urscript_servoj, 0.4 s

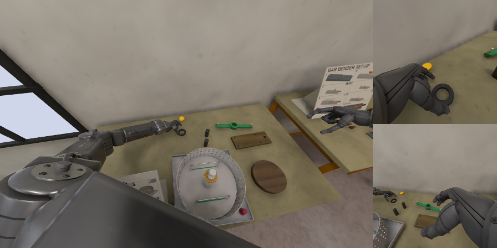R joints 72 61 -68 66 127 -68 -14, 575 -329 357, -25 59 -77, 92 38 0, 63, tips 13 2 104, 20 77 106, 5 77 105, -8 34 56, -18 33 50. L joints 34 44 -66 71 36 -16 72, 573 245 35, 15 -51 -85, -96 -28 0, 46, tips 13 1 105, 13 -80 105, 5 -37 62, -8 -33 55, -18 -33 50. Torso joints 860. Base. Head 21 52. Camera 125 26 723, 58 22 -78, 36 -93 0
servoj([1.2629, 1.0687, -1.1850, 1.1587, 2.2130, -1.1892, -0.2417]) # right
rq_move(56) # right
set_thumb([0.013, 0.002, 0.104]) # right
set_index([0.020, 0.077, 0.106]) # right
set_middle([0.005, 0.077, 0.105]) # right
set_ring([-0.008, 0.034, 0.056]) # right
set_little([-0.018, 0.033, 0.050]) # right
servoj([0.5950, 0.7761, -1.1456, 1.2456, 0.6361, -0.2776, 1.2613]) # left
rq_move(108) # left
set_thumb([0.013, 0.001, 0.105]) # left
set_index([0.013, -0.080, 0.105]) # left
set_middle([0.005, -0.037, 0.062]) # left
set_ring([-0.008, -0.033, 0.055]) # left
set_little([-0.018, -0.033, 0.050]) # left
set_torso([0.860])
set_base([0.000, 0.000, 0.0000])
set_head([0.3666, 0.8991])

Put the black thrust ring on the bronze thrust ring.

rq_move(57) # right
set_middle([0.005, 0.078, 0.105]) # right
set_little([-0.018, 0.033, 0.049]) # right
servoj([0.5957, 0.7043, -1.1624, 1.1346, 0.6382, -0.2264, 1.2377]) # left
rq_move(128) # left
set_thumb([0.013, -0.003, 0.105]) # left
set_index([0.013, -0.075, 0.105]) # left
set_ring([-0.008, -0.034, 0.055]) # left
set_little([-0.017, -0.033, 0.050]) # left
set_base([0.000, 0.000, -0.0001])
set_head([0.3648, 0.8991])
